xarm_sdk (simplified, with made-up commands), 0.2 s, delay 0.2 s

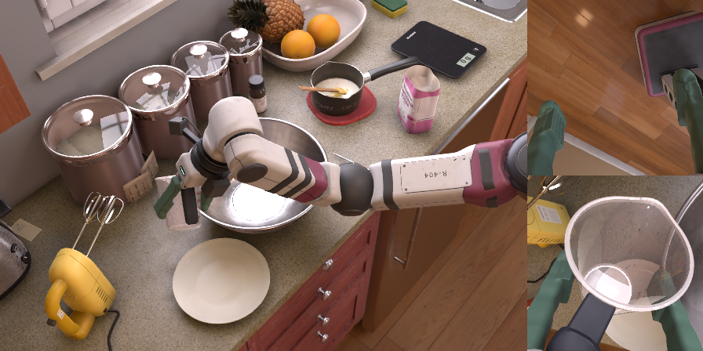R 619 -344 159, 49 -9 -87, -83 -34 -44, 66. L 271 287 144, 0 0 -100, 0 -100 0, 100. Camera 546 265 923, -7 -64 -76, -98 18 -6
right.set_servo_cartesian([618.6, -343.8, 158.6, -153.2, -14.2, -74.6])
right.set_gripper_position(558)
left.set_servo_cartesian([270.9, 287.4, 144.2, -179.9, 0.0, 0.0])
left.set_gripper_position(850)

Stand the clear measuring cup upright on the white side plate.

right.set_servo_cartesian([622.1, -307.8, 135.7, -160.1, -29.9, -77.0])
right.set_gripper_position(483)
left.set_servo_cartesian([270.6, 287.4, 144.3, -180.0, 0.0, 0.0])
